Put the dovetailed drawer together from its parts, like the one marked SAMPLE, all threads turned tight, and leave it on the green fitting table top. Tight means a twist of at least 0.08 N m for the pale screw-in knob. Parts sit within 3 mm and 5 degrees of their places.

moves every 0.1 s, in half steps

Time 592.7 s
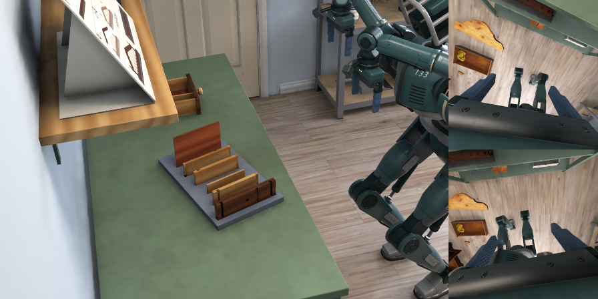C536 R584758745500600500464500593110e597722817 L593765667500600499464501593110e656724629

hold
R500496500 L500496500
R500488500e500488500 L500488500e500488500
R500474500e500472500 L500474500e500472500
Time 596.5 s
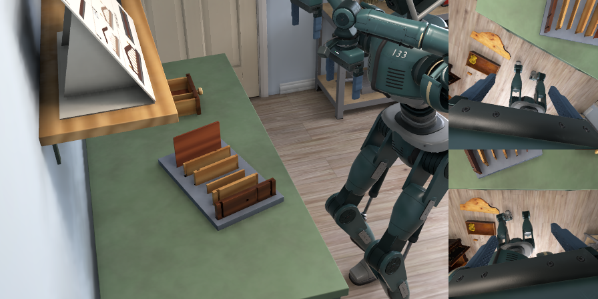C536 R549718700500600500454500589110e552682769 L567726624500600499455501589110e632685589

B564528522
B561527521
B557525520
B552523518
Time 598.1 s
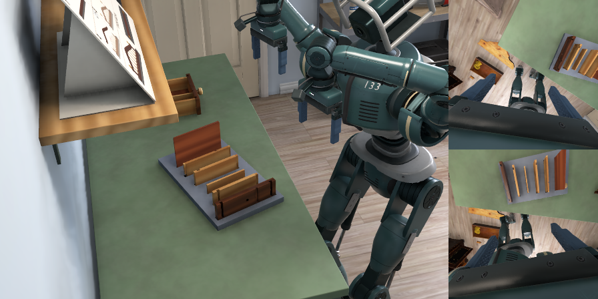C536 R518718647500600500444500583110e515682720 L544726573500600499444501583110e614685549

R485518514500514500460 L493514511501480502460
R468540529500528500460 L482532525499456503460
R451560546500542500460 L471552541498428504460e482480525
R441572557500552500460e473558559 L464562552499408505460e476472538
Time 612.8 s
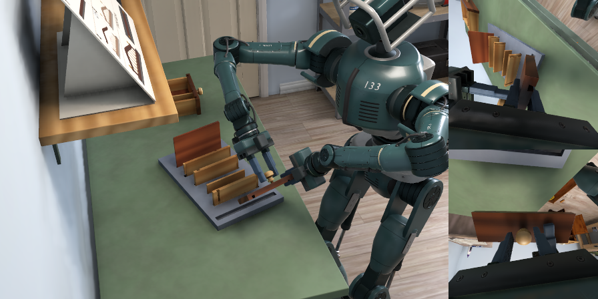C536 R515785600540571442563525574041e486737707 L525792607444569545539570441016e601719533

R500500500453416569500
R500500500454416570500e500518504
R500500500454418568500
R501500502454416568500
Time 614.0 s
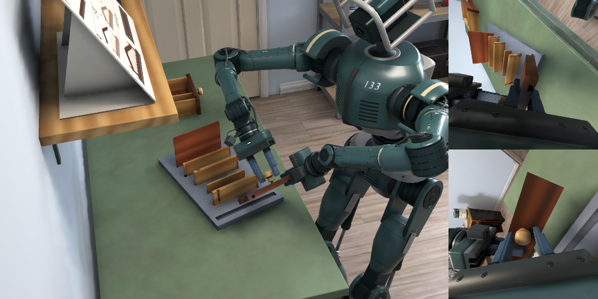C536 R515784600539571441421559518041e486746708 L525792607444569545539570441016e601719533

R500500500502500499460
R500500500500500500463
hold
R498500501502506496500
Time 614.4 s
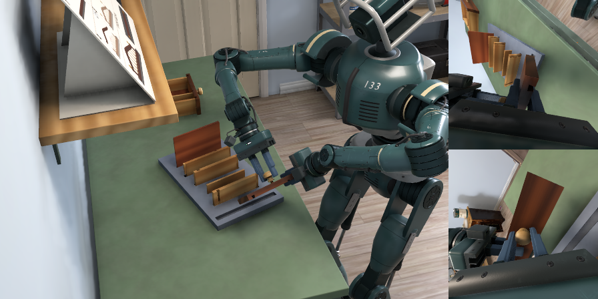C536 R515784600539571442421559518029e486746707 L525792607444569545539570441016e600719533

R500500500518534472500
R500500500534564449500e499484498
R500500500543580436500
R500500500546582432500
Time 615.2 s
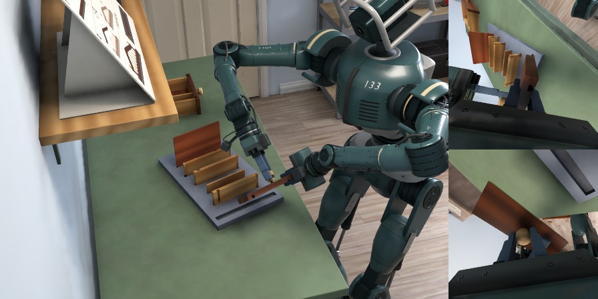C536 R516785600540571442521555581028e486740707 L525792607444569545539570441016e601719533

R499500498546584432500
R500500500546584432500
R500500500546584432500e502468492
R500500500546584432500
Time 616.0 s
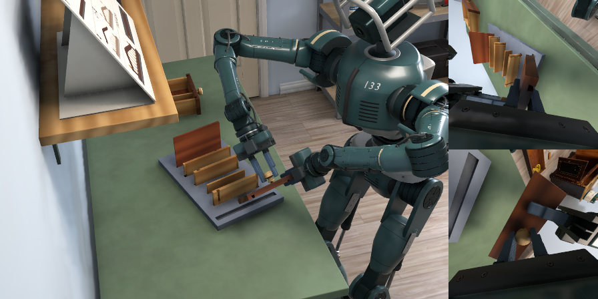C536 R516785600540571441583445489028e486728705 L525792607443569545539571441016e601719533

R500500500547584431500
R500500500547584431500
R500500500547584431500e510454482
R500500500547582434500
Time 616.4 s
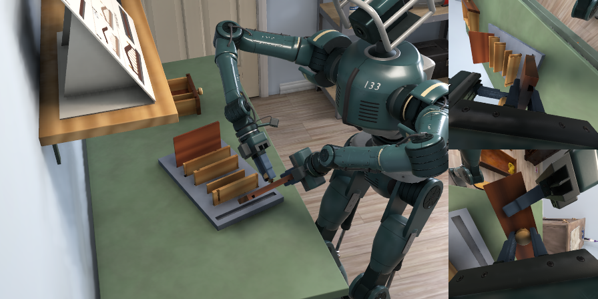C536 R516785600540570441534429438028e488720703 L525792607443569545539571441016e601719533

R502500499548582433500
R502500499547582431500
R500498500547582431500
R500498500547582431500
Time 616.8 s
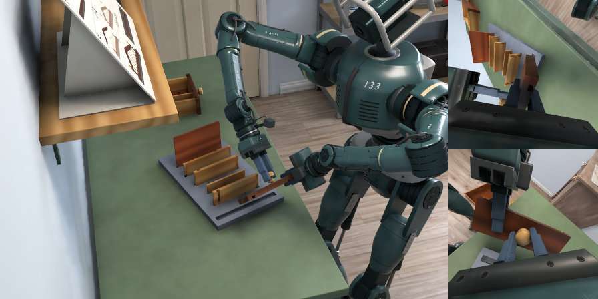C536 R516785600540571441459457420028e491711699 L525792607443569545539571441016e601719533

R502500499546582432500
R502500499547582431500
R502498499547582431500
R502498499547582431500
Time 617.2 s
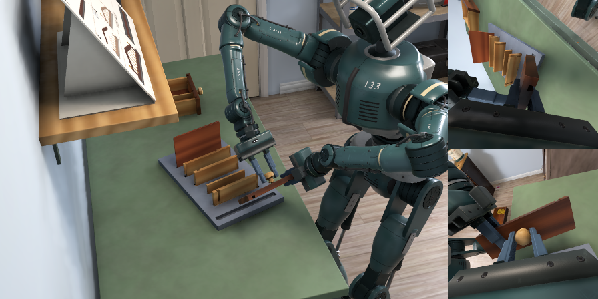C536 R516785600539571442411513456028e494704694 L525792607443569545539570441016e601719533

R502498499546582432500
R502498499541576437500
R500498500526550458500
R500500500510518482500
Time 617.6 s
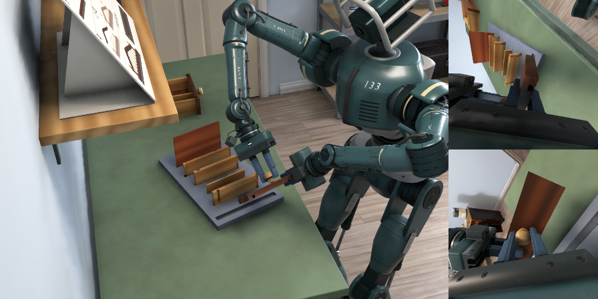C536 R516785600539571442422559520028e498698690 L525791607443569545539570441016e601719533

hold
hold
R502498499498500501513
hold
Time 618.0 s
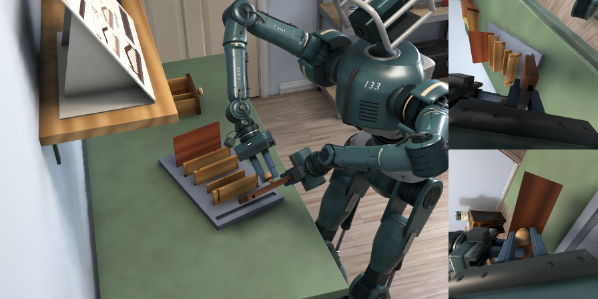C536 R516785600539571442423560522032e498698690 L525792607443569545539570441016e601719533

hold
hold
R498500501498494504500
R498500501483466527500
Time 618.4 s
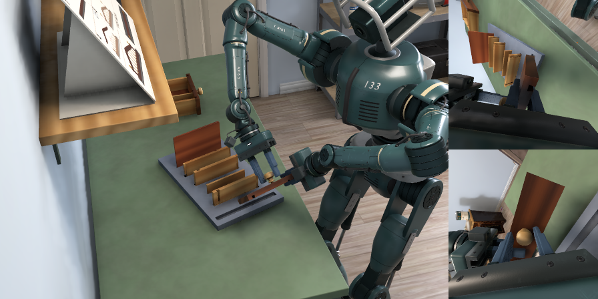C536 R516785600539571441422559520041e498698690 L525792607444569545539570441016e601719533

R501500502466436551500
R501502502455420565500
R500500500454418568500
R500500500454418568500
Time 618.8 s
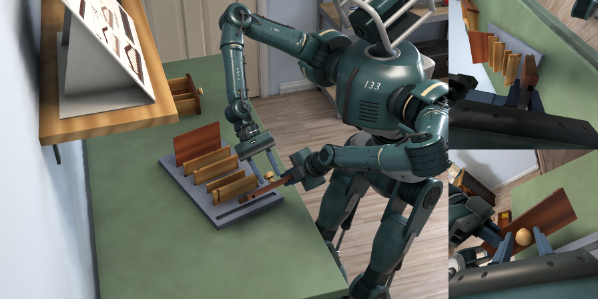C536 R516785600540571442409520463041e494704694 L525792607444569545539570441016e601719533

R500500500454418568500
R498500501454418568500
R498500501454418568500
R500502500454418568500
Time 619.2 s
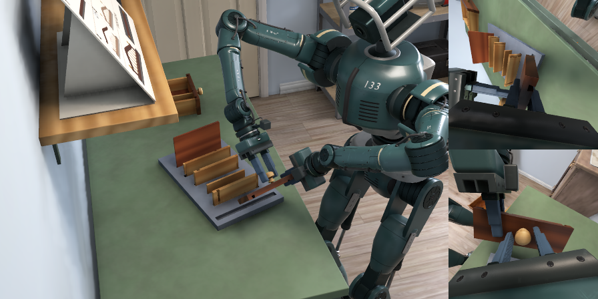C536 R516785600540571442451463421041e491711698 L525792607444569545539570441016e601719533

R500502500453418569500
R500500500454418568500
R501500502454418568500
R500500500456418569500
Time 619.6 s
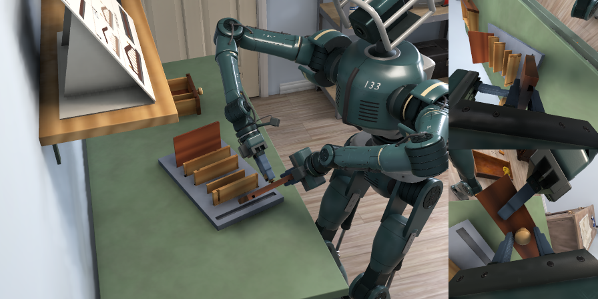C536 R516785600540571442525431433041e488719702 L525792607444569545539570441016e601719533

R500500500454418568500
R500500500454416568500
R500502500454416568500
R500500500454418568500
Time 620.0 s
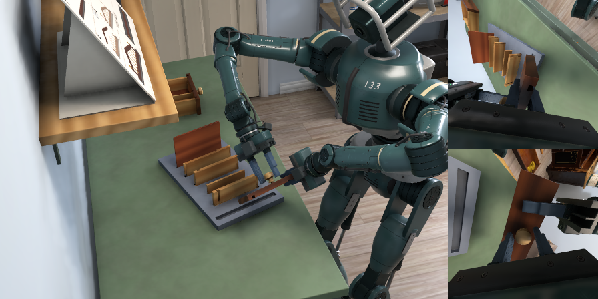C536 R516785600539571442578441480041e486728705 L525792607444569545539570441016e601719533

R500500500454418568500
R500500500454416568500e498528504
R500500500454416568500
R500500500454416568500
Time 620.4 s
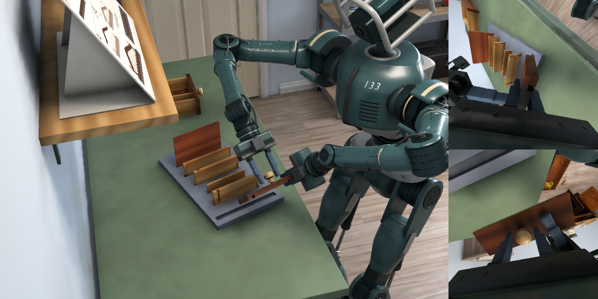C536 R516785600539571442585496552041e486734706 L525792607444569545539570441016e601719533

R501500502453416569500
R501502502454416568500
R500500500454416568500e500520500
R500500500454416568500
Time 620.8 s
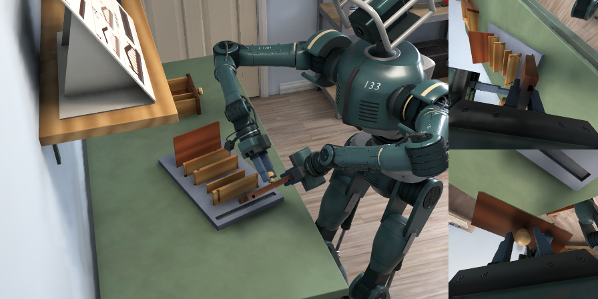C536 R516785600540571442539544581041e486740707 L525792607444569545539570441016e601719533

R502500499454416568500
R500502500454416568500
R500500500453416569500
R500500500453416569500e501514502
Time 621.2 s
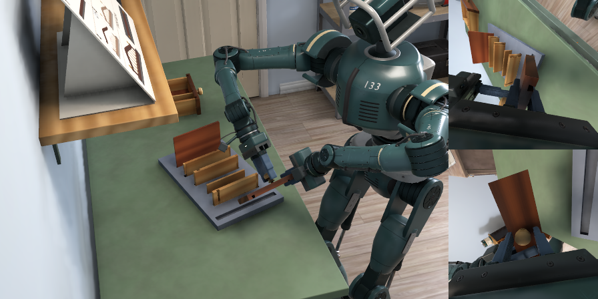C536 R516785600540571442456570556041e486745707 L525792607444569545539570441016e601719533

R500500500457422564500
R500500500474450542500
R500500500489480516500
hold
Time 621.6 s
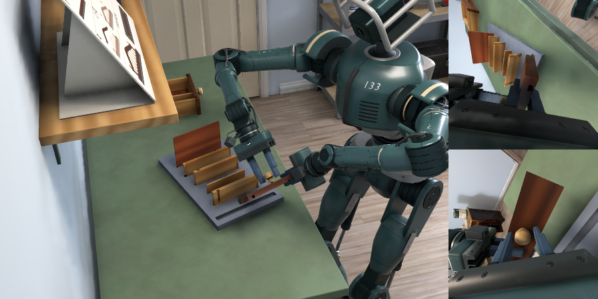C536 R516785600540571442421559518041e486746707 L525792607444569545539570441016e601719533

hold
R500500500500500500460
hold
hold
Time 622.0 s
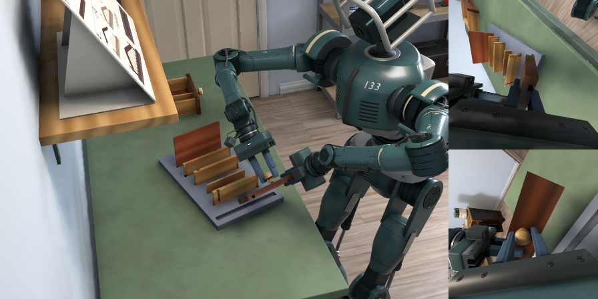C536 R516785600540571442421559518029e486746707 L525792607444569545539570441016e601719533

hold
R500500500504506495500
R500500500518532475500
R500500500534560451500
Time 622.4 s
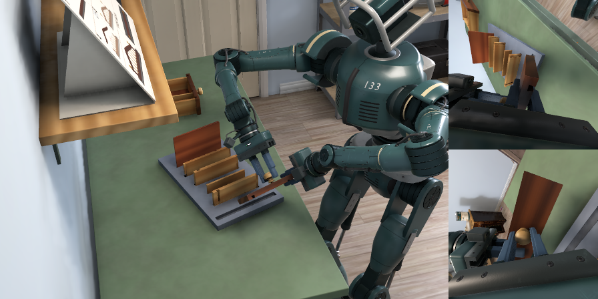C536 R516785600540571442424561522028e486746707 L525792607444569545539570441016e601719533

R500500500542576439500
R500500500543580436500e499478498
R500502500543580436500
R499500498543580436500
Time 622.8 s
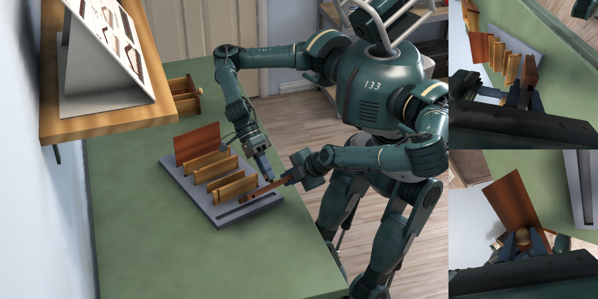C536 R516785600540571442488567573028e486742707 L525792607444569545539570441016e601719533

R500502500545580435500e498476497
R500500500543580436500
R500500500545580435500
R500500500545580435500
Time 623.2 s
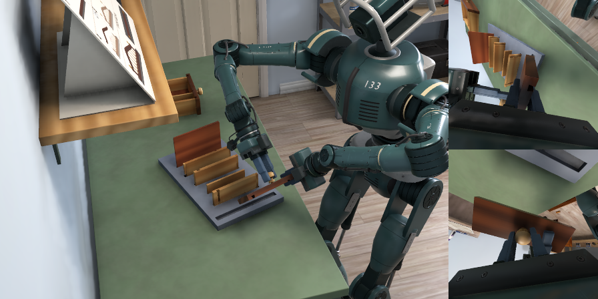C536 R516785600540571442557531576028e486738706 L525792607444569545539570441016e600719533

R499500498545580435500e501470497
R500500500543580436500
R500500500543580436500
R500500500543580436500
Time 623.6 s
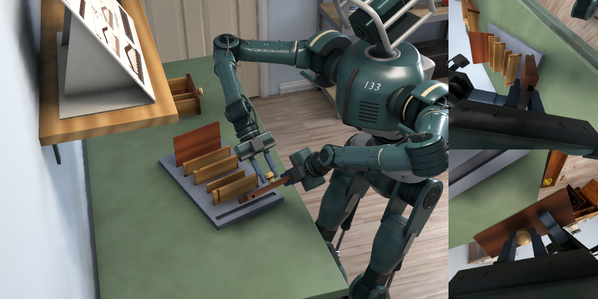C536 R516785600540571441590482540028e486733706 L525792607444569545539570441016e601719533

R500502500545580435500e504462491
R500500500545580435500
R499500498545580435500
R500500500545580435500
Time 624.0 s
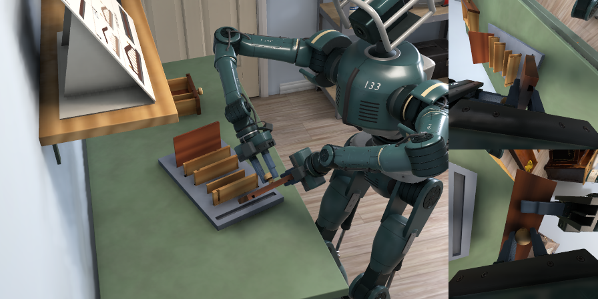C536 R516785600540571441570435469028e487726704 L525792607444569545539571441016e601719533

R500500500545580435500
R500500500544578438500
R502500499543578436500
R502500499545578435500
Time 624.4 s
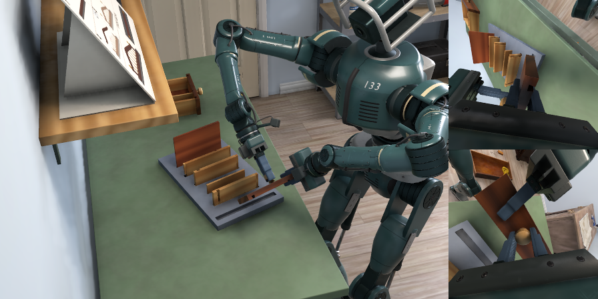C536 R516786599540571441505434425028e488719702 L525792607443569545539571441016e601719533

R502500499545578435500
R500500500545578435500
R500500500545578435500
R500498500545578435500
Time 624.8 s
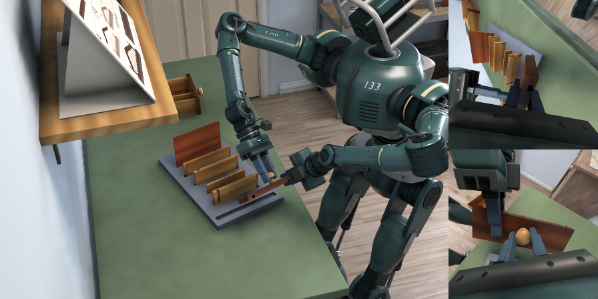C536 R516786599540571441438474426028e491711698 L525792607444569545539570441016e601719533

R502498499545578435500
R502498499543576436500
R502500499539570441500
R502500499534562449500
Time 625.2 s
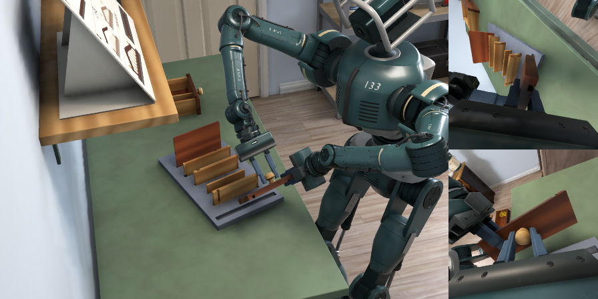C536 R516786599539571441408527471028e494704694 L525792607443569545539570441016e601719533

R500498500529550459500
R502498499523542465500
R502498499518534472500
R500500500514526477500
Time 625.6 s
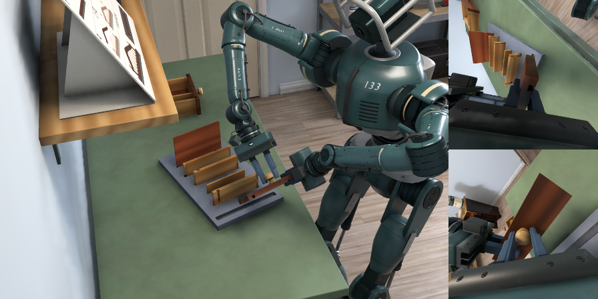C536 R516786599539571442415552507028e496700691 L525792607443569545539570441016e601719533

hold
hold
R500500500500500500500 L500500500
hold
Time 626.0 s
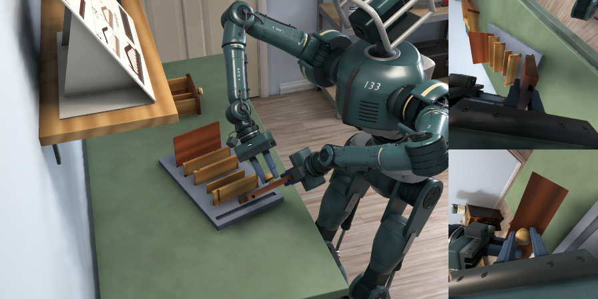C536 R516786599539571442418556513028e496700691 L525792607444569545539570441016e601719533

hold
R500500500500500500500
L500498500
R500500500500500500512
hold
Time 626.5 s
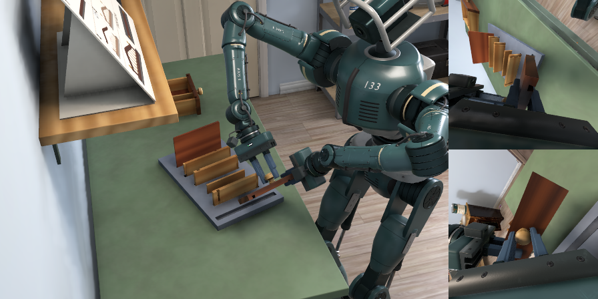C536 R516786599539571442418556513033e496700691 L525792607444569545539570441016e601719533

R500500500
hold
R498496504496494505500
R492484514489480516500
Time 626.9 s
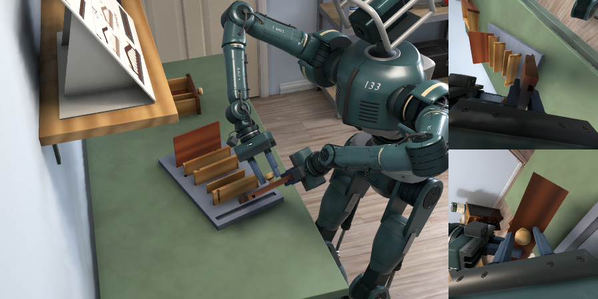C536 R516785600539571442416554509040e496700691 L525792607444569545539570441016e601719533

R484470524481462530500
R478458537471444545500e494508567
R474460542466430556500e482538581
R470482539472418562500e474556565
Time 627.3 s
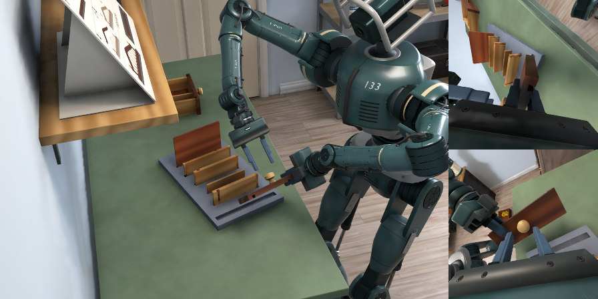C536 R512778606540572443408527470040e495703704 L525792607444569545539570441016e601719533

R469504530483420560500e481546526 L499502498497504499500
R475514520491434550500 L497504488491512501500e489466516
R483512515493448539500 L496506482487520501500e483442529
R487512513495454534500 L495506480484524500500e474430542
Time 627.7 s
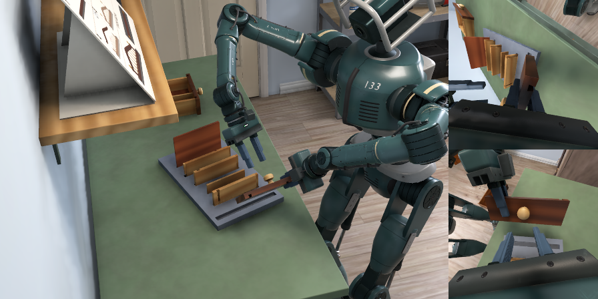C536 R506780611536582456435489425040e492709707 L525793605448572546533566432016e599712536

R487512513495458531500 L489506474480522503500e481454530
R489508509497464525500 L487504471479524504500e501506497
R491508508496468521500 L492508472479526501500e516548472
R491508505496470521500 L495508473481528500500e516560469
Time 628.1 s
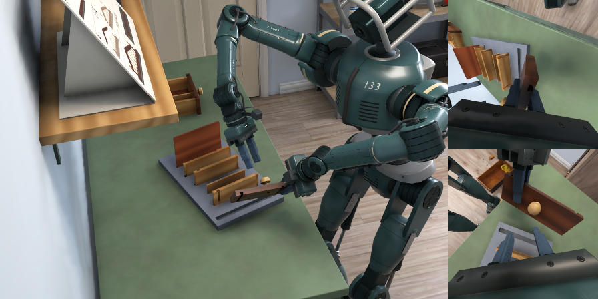C536 R504782614532587462460476412040e492709705 L523794599456579543519555419016e598711537

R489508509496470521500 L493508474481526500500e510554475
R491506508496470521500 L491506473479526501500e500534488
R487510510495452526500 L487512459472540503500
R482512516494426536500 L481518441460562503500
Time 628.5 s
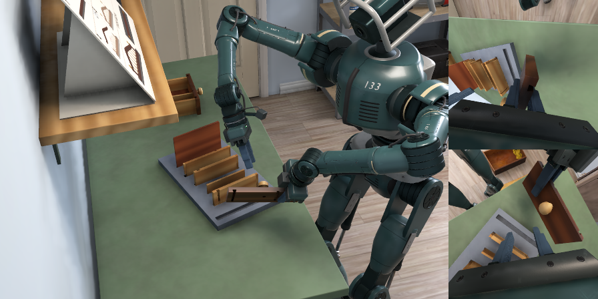C536 R501783615526591468493469405040e492709705 L521796592466586539497540408016e598720534

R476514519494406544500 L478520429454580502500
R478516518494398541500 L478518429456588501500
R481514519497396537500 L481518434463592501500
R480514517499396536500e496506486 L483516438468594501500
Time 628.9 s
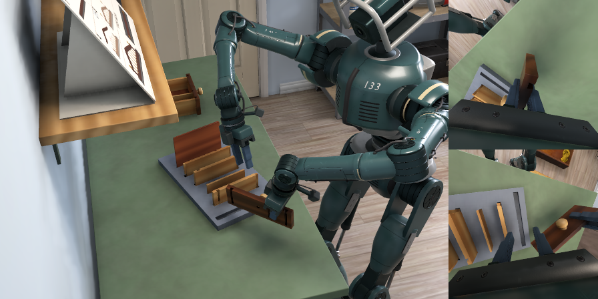C536 R497786619517597481566474429040e490712703 L516800578487596527440514421016e591725536

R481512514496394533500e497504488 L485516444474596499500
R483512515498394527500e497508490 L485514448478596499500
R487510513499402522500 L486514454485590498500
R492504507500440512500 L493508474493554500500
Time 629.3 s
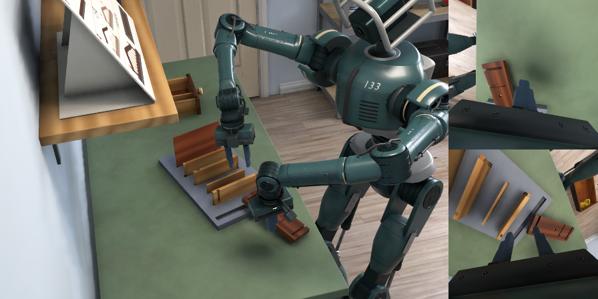C536 R494789622510599489598488485040e490714701 L513803568502598517406508467000e583729540

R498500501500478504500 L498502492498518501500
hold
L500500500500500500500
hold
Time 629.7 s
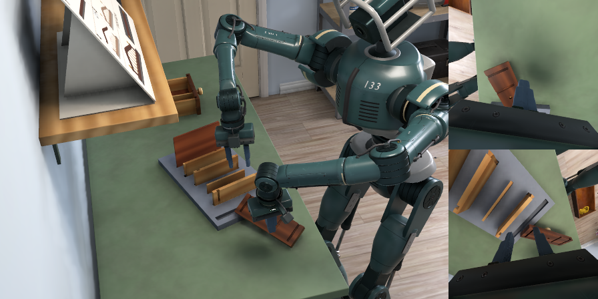C536 R493789622509599490599490494040e489714700 L513803567503599517404507474000e582730540

hold
hold
L513496513488490514528
L526494527477480531500
L536492539469474542500
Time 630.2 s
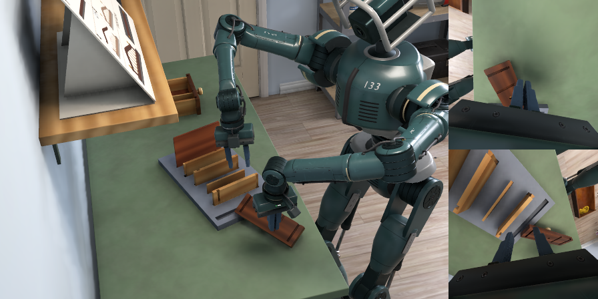C536 R493789622509599490599490494040e489714700 L515803569496599511405499470004e586725538

L540496543467472546500e534458491
L542498547469470549500e517484494
L542502547471470553500e494508501
L542508547473472556500e467532511
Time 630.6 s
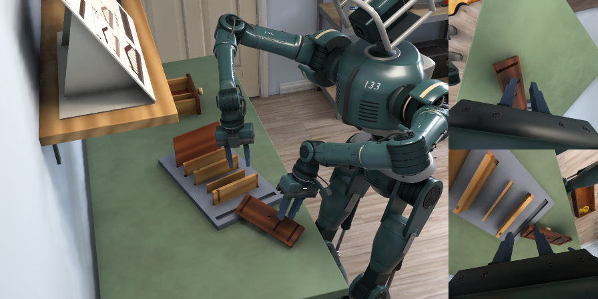C536 R494788622509599490599490494040e489714701 L524802579460590481422456456028e590721537

L542512547473474559500e437556527
L542518547476474564500e407578552
L545526550477474570500e374592598
Re500500500 L529528541484480562500e386580609
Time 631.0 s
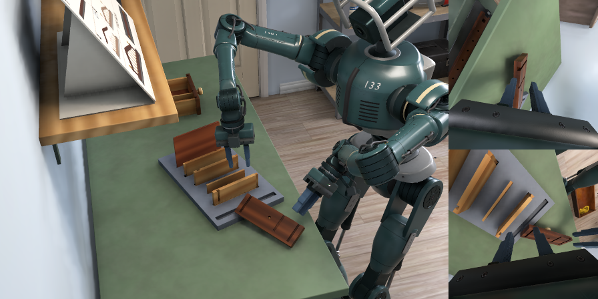C536 R494788622509599490599490494040e489714700 L534807588431559457459420456028e572736548

L499524514489488540500e430540580
L484520493495494519500e465506547
L488510491e489494516
L495502496498498501500
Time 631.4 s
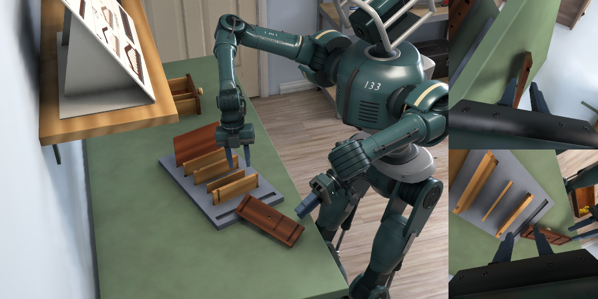C536 R494789622509599490599490494040e489714700 L533811590424542451478412458028e562740560

hold
hold
L485508490501500497500
L472516482500500496500
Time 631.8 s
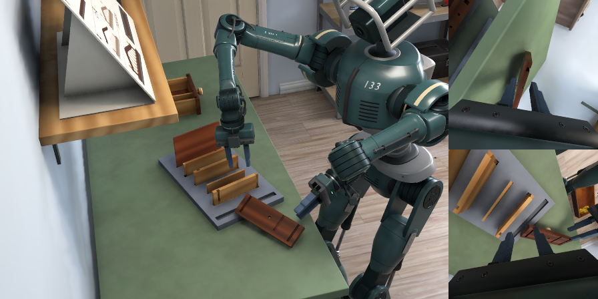C536 R494788622509599490599490494040e489714700 L532811589424542450478412459028e562740559

L467518476
L469518479e500490500
L470516481e498488504
L472516482e498492504
